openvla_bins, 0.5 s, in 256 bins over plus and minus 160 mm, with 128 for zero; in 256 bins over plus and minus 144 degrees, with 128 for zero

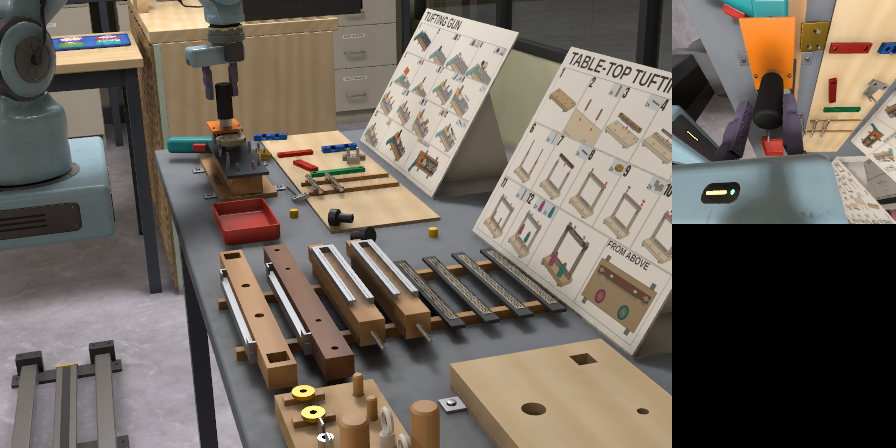R -198 -253 1702, 5 94 35, 89 -20 41, 36. Base. Camera 1218, -4 -94 -33

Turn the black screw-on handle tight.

116 126 134 126 75 109 129 128 128 128
